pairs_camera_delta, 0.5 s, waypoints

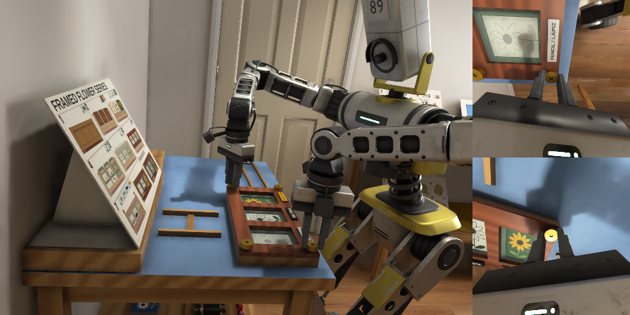R -11 69 1000, -10 95 28, -60 -28 75, 23. L 157 172 711, -10 95 28, 99 12 -5, 23. Base. Camera 403, 10 -95 -28

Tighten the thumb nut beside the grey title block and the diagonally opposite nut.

R: position x=+0 y=-1 z=+0 rotation rx=-6.0 ry=+57.3 rz=+17.1 grip=-8 | L: position x=+0 y=-1 z=+1 rotation rx=-6.4 ry=+60.2 rz=+17.6 grip=-8 | base forward=+0 left=+0 turn_left=+0.0
